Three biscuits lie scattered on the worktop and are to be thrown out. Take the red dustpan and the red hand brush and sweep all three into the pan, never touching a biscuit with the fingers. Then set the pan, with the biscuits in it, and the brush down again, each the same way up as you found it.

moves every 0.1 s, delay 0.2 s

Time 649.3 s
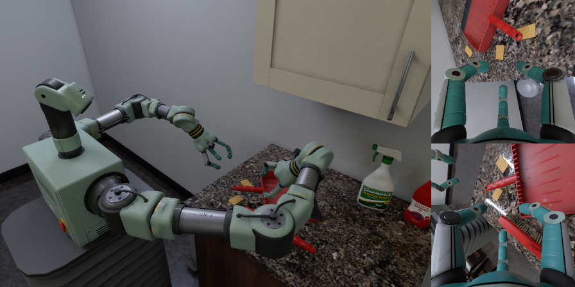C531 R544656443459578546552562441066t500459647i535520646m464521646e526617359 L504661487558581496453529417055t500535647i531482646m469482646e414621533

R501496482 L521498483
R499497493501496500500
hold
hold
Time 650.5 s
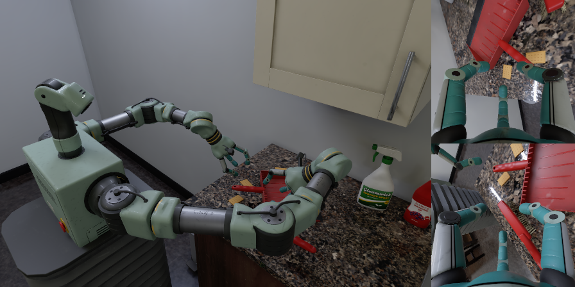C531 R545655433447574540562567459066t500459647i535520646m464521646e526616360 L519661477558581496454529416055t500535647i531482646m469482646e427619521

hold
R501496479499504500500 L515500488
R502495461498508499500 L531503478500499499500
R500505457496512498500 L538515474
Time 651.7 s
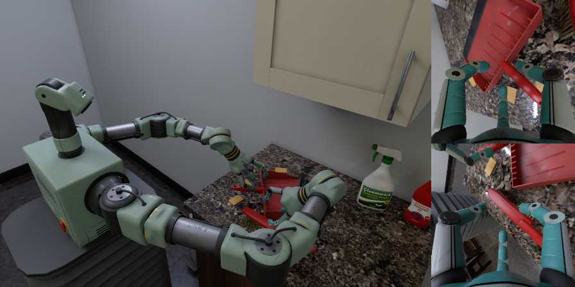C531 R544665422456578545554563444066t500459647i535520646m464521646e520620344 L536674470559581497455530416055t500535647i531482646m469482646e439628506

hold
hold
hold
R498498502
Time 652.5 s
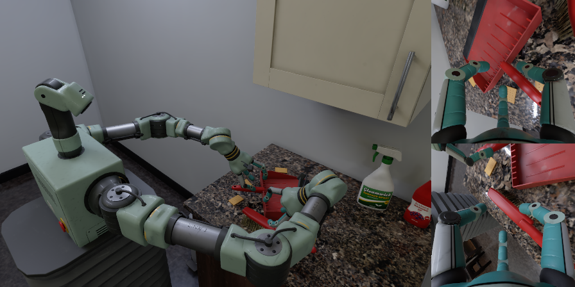C531 R544665421455578545554563445066t500459647i535520646m464521646e520620344 L535674470559581497455529416055t500535647i531482646m469482646e439628505

R495505501 L501506499500501500500
R491513501500499499500 L504514499
R488522504 L507524499
R488527507 L509527499
R489527508 L509528499
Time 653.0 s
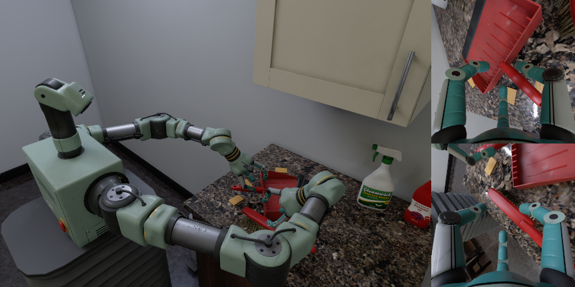C531 R542667422456578545555563445066t500459647i535520646m464521646e520621343 L536676470559581496454529416055t500535647i531482646m469482646e439630505

R490523508 L509524499
R492517506 L506518499
R493512505 L504512499
R495507503 L501506499
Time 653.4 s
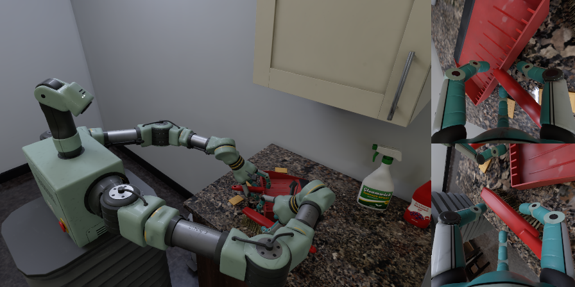C531 R539677424456578544555563445066t500459647i535520646m464521646e520624344 L540686469558581496454529416055t500535647i531482646m469482646e441636500

hold
L498499500
hold
hold
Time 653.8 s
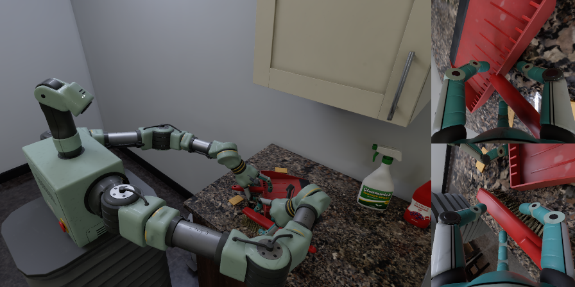C531 R538681426456578544555563445066t500459647i535520646m464521646e520625344 L542690469559581496454529416055t500535647i531482646m469482646e441638498

hold
hold
R499498499 L498498499
hold
hold
L498498499
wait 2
Rt500508500i493496500m507496500 Lt500495500i496502500m504502500
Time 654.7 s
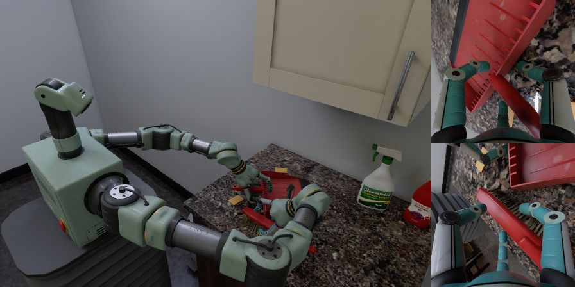C531 R538681425456578544555563445066t500459647i535520646m464521646e520625344 L542690469559581496454529416055t500535647i531482646m469482646e441638498

Rt500512500i490495500m510494500
Rt500512500i490494500m510494500 Lt500495500
Rt500512500i490494500m510494500 Lt500495500i497502500m503502500
Rt500505500i492495500m506497500 Lt500495500i497502500m503502500
Rt500505500i496498500m501499500 Lt500495500i497502500m503502500
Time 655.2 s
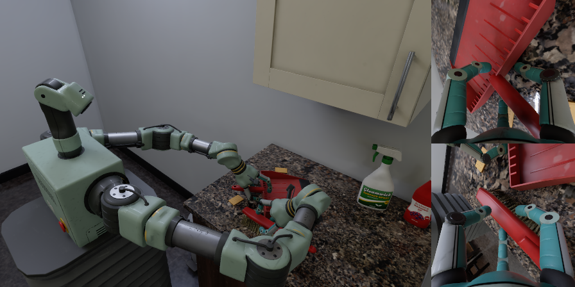C531 R538681425456578544555563445047t500470647i528516646m472516647e520625344 L542690469559581496454529416047t500531647i527484646m473484646e441638498

Rt500502499i496498498m505498498 Lt500495500i497502500m503502500
R498498500t500510496i487493494m515492494 Lt500495500i497502500m503502500
Rt500516492i478488488m524487488 Lt500495500i497502500m503502500
Rt500518490i473486484m528485484 Lt500495500i497502500m503502500
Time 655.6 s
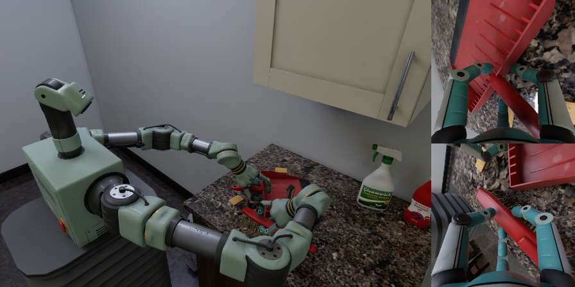C531 R538681425456578544555563445037t500477647i524513647m474514647e520625344 L542690469559581496454529416038t500525647i524486646m476486646e441638498

Rt500511494i474489486m526488486 Lt500495500i497502500m503502500
Rt500500501i480495491m520494491 Lt500495500i497502500m503502500
Rm521494490 Lt500495500i497502500m503502500
Ri479495490m522494490 Lt500495500i496502501m504502501
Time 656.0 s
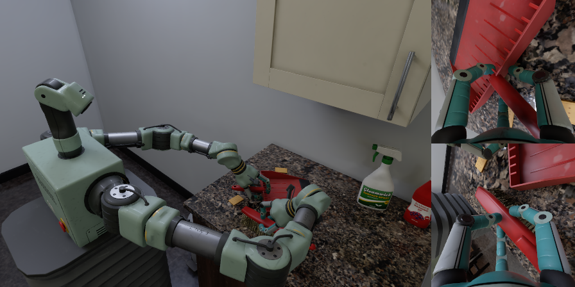C531 R538681425456578544555563445023t500490640i523508645m477508645e520625344 L542690469559581496454529416028t500519647i521488646m479488646e441638498

Rt500499501i480496491m521495491 Lt500495500
Rt500498501i481497492m519496492 Lt500495500i496502500m504502500
Ri482497493m518497492 Lt500494500i495503500m505503500
Rt500497502i483498494m518498493 Lt500494500i495503500m505503500
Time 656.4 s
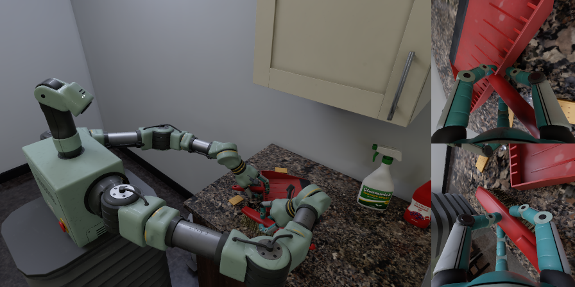C531 R538681425456578545555563445024t500489641i523508645m477508646e520625344 L542690469559581496454529416018t500512647i517491647m483491647e441638498

Ri483498493 Lt500494500i499500500m505503500
Rt500499501i482498493 Lt500495499m505503500
Ri483498493 Lm505503500
Rt500499500i483499493m517498493 Lm505503500
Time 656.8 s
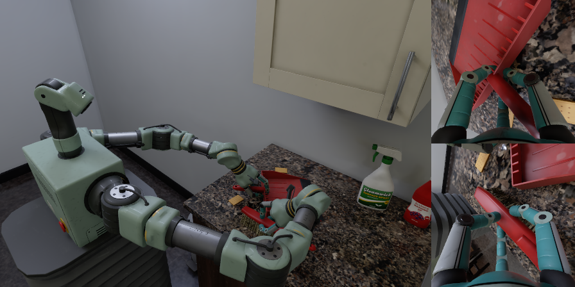C531 R538681425456578544555563445026t500487642i523508646m477509646e520625344 L542690469559581496454529416010t500508648i515491648m488493647e441638498

Lm506503499
Ri483499494m516498494 Lt500492496i489507494m509505494
Rt500501500i482497493m518496493 Lt500480487i474516483m524514481
Rt500504498i481493491m519493491 Lt500470477i463522468m534520466
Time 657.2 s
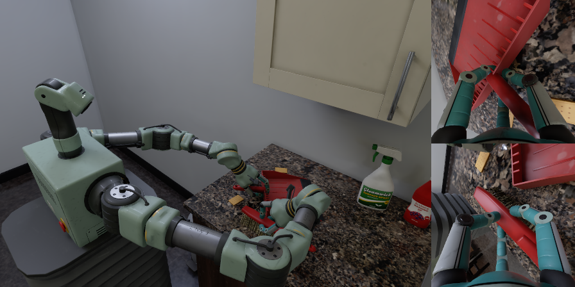C531 R538681425456578544555563445027t500486642i523509645m477510646e520625344 L542690469558581496454529416007t500506647i516490648m491495648e441638498

Rt500505498i480493491m520492491 Lt500468474i460523463m535521463
Rt500504498 Lt500469476i461523464m535520465
Rt500502499i481495492m520494491 Lt500470476
Rt500500499i482496492m519495492
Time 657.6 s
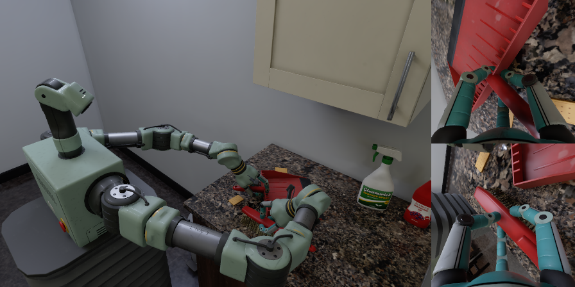C531 R538681425456578544555563445025t500488642i523508645m477509646e520625344 L542690469558581496454529416002t500504646i514491647m494496645e441638498

Rt500499500i483496493m518496493
hold
Rt500501500i480495492m520495491
Rt500503499i478494490m522494490
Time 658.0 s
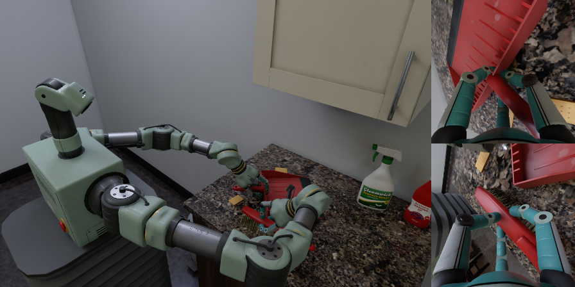C531 R538681425456578544555563445025t500487641i523508645m477509646e520625344 L542690469558581496454529416002t500503646i513491647m494496645e441638498

Lm534520466
Ri479495490 Li463524464
Rt500502499i479495491
Rt500501500i480496491m521495491
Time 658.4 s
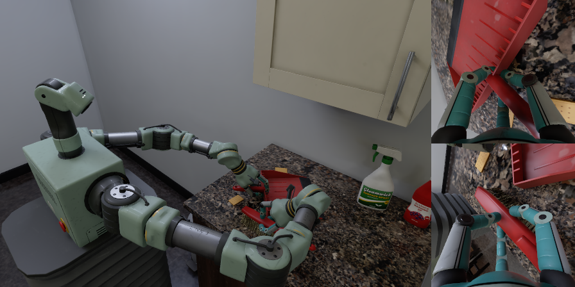C531 R538681425456578544555563445025t500488641i523508645m477509646e520625344 L542690469558581496454529416002t500503646i513491647m494496645e441638498

hold
Ri480497492m520496491
Rt500499500i481497492m520496492
Rm519497492
Ri482498493
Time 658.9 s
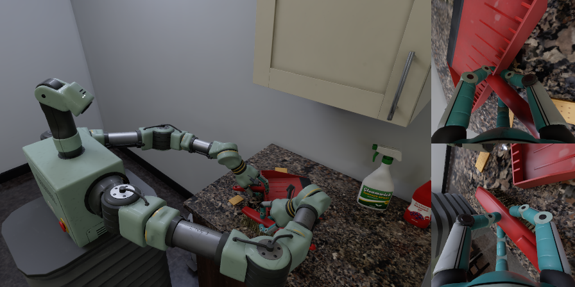C531 R538681425456578544555563445025t500488642i523508645m477509646e520625344 L542690469558581496454529416002t500503646i513491647m494496645e441638498

Rm520497492
Rt500502500i479496491m522496491
Rt500502499i478496490m523495489
R498493500 L498493500i462524463m534519467
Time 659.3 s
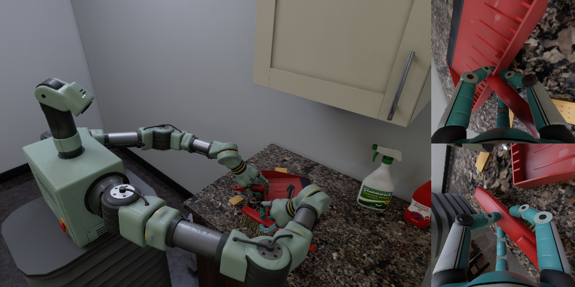C531 R538681425456578544555563445025t500487641i523508645m477509646e520625344 L542690469558581496454529416002t500503646i513491647m494496645e441638498

R498485500m522495490 L498486500
R498474501t500501500i479497491m521496491 L497477501500501499500
R498463502500502500500m522496490 L495470502
R498454507500505500500i478496490e502486501 L489470507500502499500
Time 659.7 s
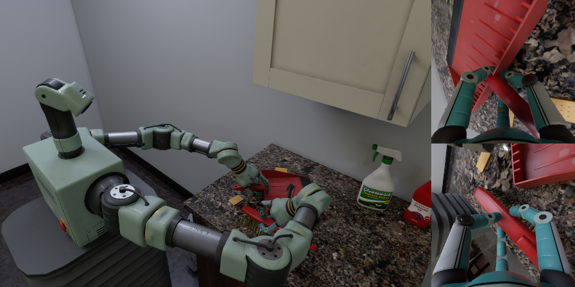C531 R538679425456578544555563445025t500488641i523508645m477509646e520625344 L542689469558581496454529416002t500503646i513491647m494496645e442637498

R499447513500509500500i478497491e502484504 L481477514500503500500e491492521
R500448521500513500500t500499500i479498491m521496491 L473485522500504501500
R500454527500516500500i480498492m520497492 L467491527500505502500
R500463531500519500500t500498501 L464491531501506502500
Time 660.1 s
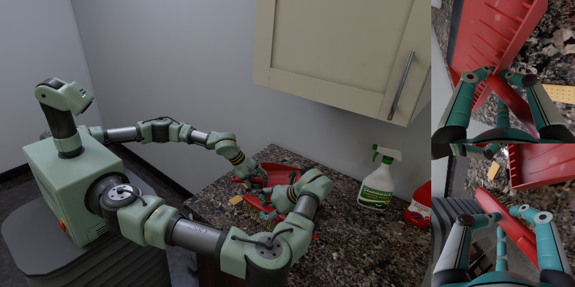C531 R538665427458578547552563442025t500488641i523508645m477509646e520620343 L539680471558581495452529417002t500503646i513491647m494496645e440631503

R501470532500520500500t500499501i479497491m521497491 L462492532501506502500m534519468
R501477533501521500500t500501500i478497490m523496490 L461491532501506502500
R501482533501522500500 L461491532501506503500
R500487533501522500500m522496490 L460492533501507503500
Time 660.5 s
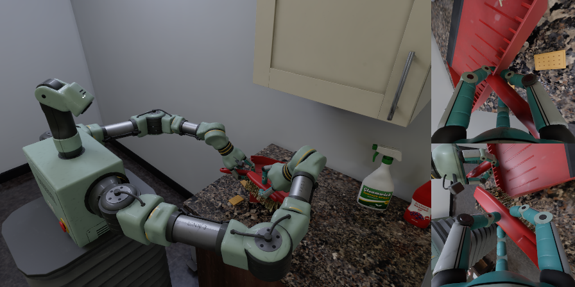C531 R539651438469578555538563432026t500487642i523509645m477509646e521617346 L527677481555583492446528421002t500503646i513491647m494496645e431630517

R501491533500521499500i479497491m521496491 L460492533501507503500e468499529
R501495534500521499500t500499500i479498491m521497491 L460492534501507503500i462525462e468498527
R501498534500521500500 L461491533501506503500
R500502534500522500500i480498492 L461492533501506502500m533519468
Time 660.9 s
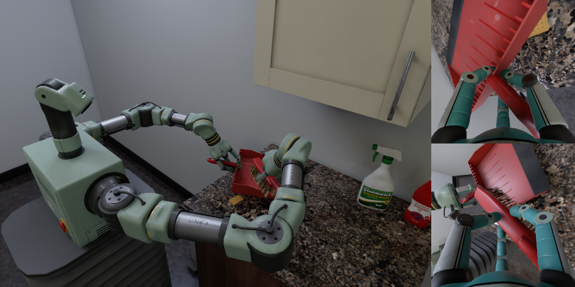C531 R541647452487578561517563424025t500487642i523509645m477509646e523615352 L511675494550586489437527427002t500503646i513491647m494496645e416627531

R501505533500522500500t500501500i478497490m522496490 L461492532500506502500
R500508534500521500500t500504498i479492490m521492490 L460492533500507503500
R500512534501521500500t500505498 L460492533501507503500
R501517534501521500500t500504498 L461491533501507503500
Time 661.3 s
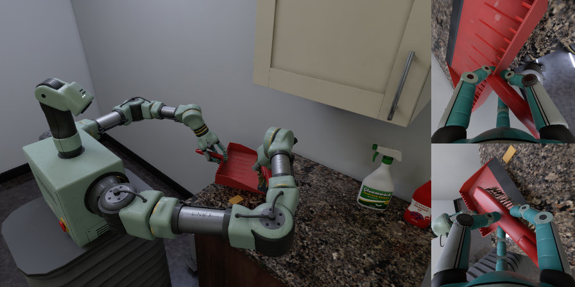C531 R542648463502578563498563422026t500487642i523509645m477510646e525615358 L499673505546588486432525431002t500503646i513491647m494496645e406625538

R501522534500522500500t500502499i479494490 L461491533501506502500m533519469
R501529533500521500500t500501500i481495492m520494491e505506539 L462492531501506502500
R500537530500519499500t500499500i481496492m519495491e504511540 L465493529501506502500
R500541525500516499500m519496492 L470494524500505502500
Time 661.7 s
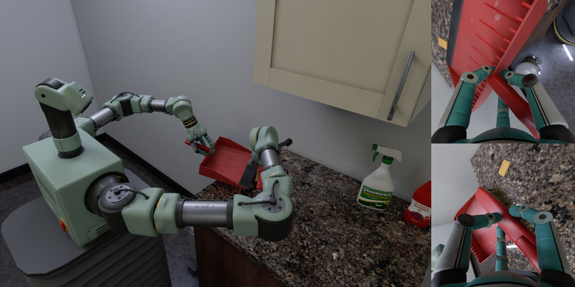C531 R543654475518578560478563425024t500489641i523508645m477508646e528616370 L485671516541590483425523438002t500503646i513491647m494496645e392621544

R500538520500513500500t500499501i482497493 L476493520500504502500
R500529513500509500500i481497492 L483495513
R499516506500505500500t500502500i479496491m521495491
L496497501
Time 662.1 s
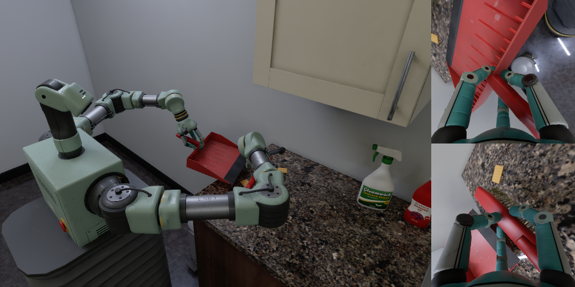C531 R544668486530578555463563431025t500488641i523508645m477508646e528621382 L474669526537591481421521443002t500503646i513491647m494496645e382619547

Rt500501500i481497492m519496492
Rt500499500i482498493
Ri483498493m518497493 Li462525461
Rt500498501i483499494m517498494
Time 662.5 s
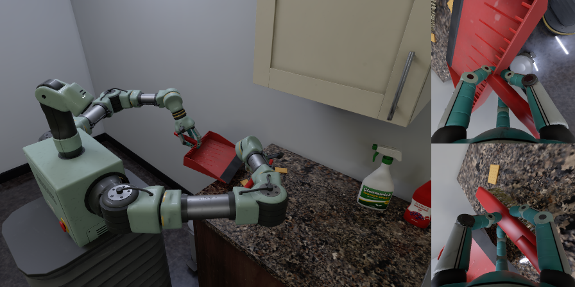C531 R544673487532578554460563433024t500488641i523508645m477509646e528623385 L472669527536591481420520444002t500503646i513491647m494496645e380619548

hold
Rt500500501i481497492m519497492 L499499499
Rt500501499 Lm533519470
Ri482497493m518497493
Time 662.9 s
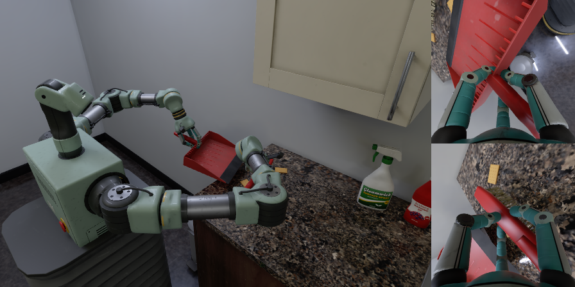C531 R544673487532578554460563433026t500487642i523509646m476509646e528623385 L472669527536591481420520444002t500503646i513491647m494496645e380619548

Rt500499500i483498493
hold
Rt500501500i481497492m520496492
R499499500t500502499i480496491m520496491 L499499499
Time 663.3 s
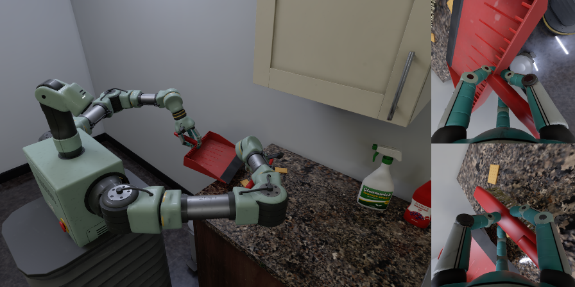C531 R544673487532578554460563433026t500487641i523509646m477509646e528623385 L472669527536591481420520444002t500503646i513491647m494496645e380619548

R499506500 L500505498502501502500
R497514500 L500512496504501506500
R491521504t500501500i481496492 L501517494506502509500
R483522509499500500500 L501517494506501509500
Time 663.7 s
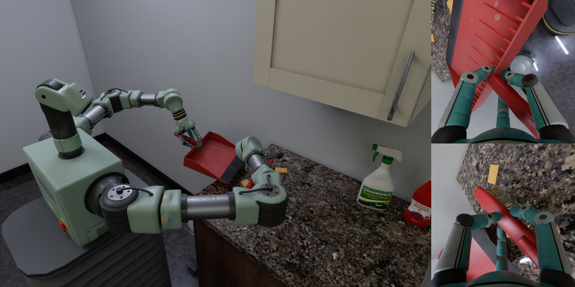C531 R544674487532578554460563433025t500488641i523509645m477509646e528623385 L472670527535592482420520444002t500503646i513491647m494496645e381619548

R470516518i480496492 L501512496504501506500
R458508524500499500500 L499505498
R451505528500496500500t500500499i481497492m519497492 L498502499
R449506528499493501500t500500499i481498493 L497502500
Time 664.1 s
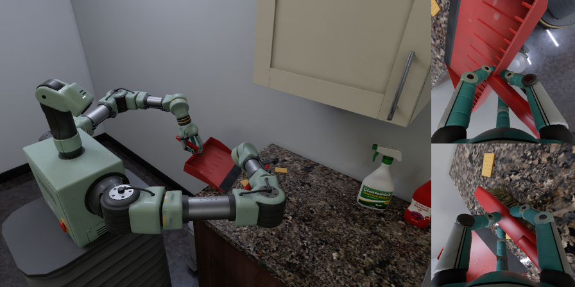C531 R540682490532578553460562433025t500488642i523509645m477509646e528628389 L473676526525596487417515446001t500503645i513491646m494496645e388618546

R449503527499494501500
R449496526t500504499i475499490m521491489e491498540 L499500500501500500500m532519471
R450490524t500507498i472499488m523487487e490493540
R453486522t500508497i471498487m525486485e489489539
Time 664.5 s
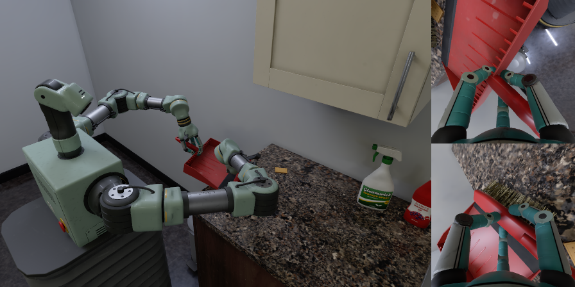C531 R522683500529578555464563431026t500486641i524506645m479513646e526629401 L472677526525596488417514447001t500503645i513492646m494496645e388618546

R461485518
R472482512t500506497i474498489m525489486
R491474503t500505497i476499490m524490487 L499497499500500499500
R510466493t500504498i477498491m524492488 L499495499500500498500
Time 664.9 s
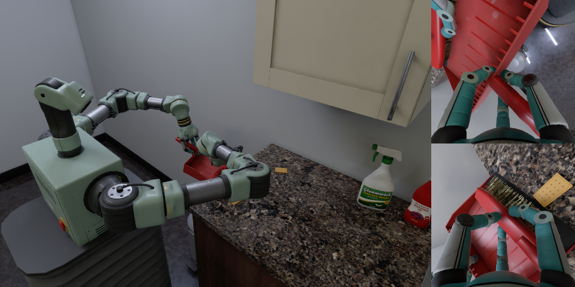C531 R506678509529578556465563431025t500487641i522507644m477510646e522625414 L472677526524596488417514447001t500503645i513492646m494496645e388618546

R531470482t500501500i478496491m524495489 L497493499499500497500
R546482474t500499501i480495491m524497489 L496492500498500495500
R555494471t500498501m524498490 L497491501498499495500
R559498475t500497502i481496492m523499491 L501492503498499495500
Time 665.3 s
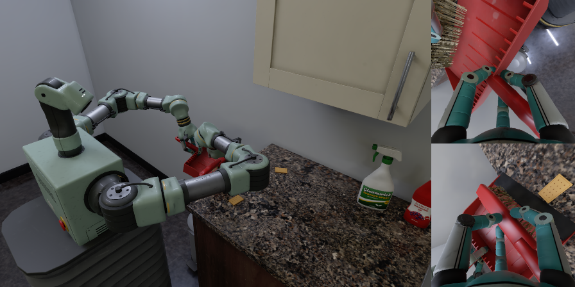C531 R508669508529578555465562430023t500490640i521511645m475507646e523620413 L472677526526596487417515447001t500503645i513492646m494496645e387618546

R561501484500501500500i482496493m522500492 L510493504498497496500
R563503493500503500500 L517495506498495497500
R563505499500503500500i482496493m521499492 L523496507499494498500m532520471
R563505502500503500500i484493493m517495493 L524497507499493498500i462524461
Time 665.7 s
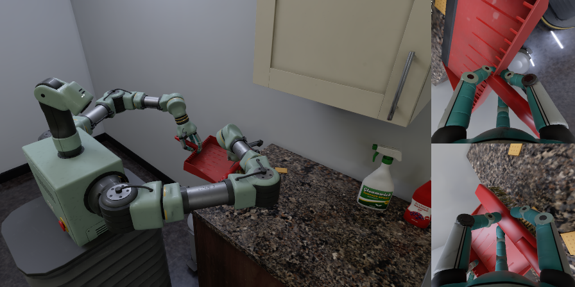C531 R529668500528579555464562430025t500488642i522511646m476508646e527621398 L473675527531594486419518445001t500503645i513492646m494496645e385619547

R563505502500503499500i485493493m516495493 L524496507500493498500
R562504501501504499500 L523496506500493498500
R562503501501504499500i485496494m515497494 L524496507500493498500
R561503501i485497494 L523496507500493499500
